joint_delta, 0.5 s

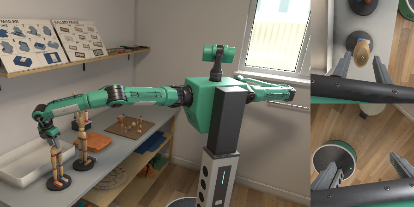R joints 23 86 -22 123 -92 94 -146, 420 -455 280, 0 0 -100, 0 -100 0, 110. L joints 62 114 -102 46 138 -82 -126, 50 934 256, 16 -19 -97, -74 -67 1, 45. Torso joints 701. Base. Camera -1159 783 927, 89 -30 -34, -30 -95 6

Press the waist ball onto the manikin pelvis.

L406642659718443457441503 B500500500
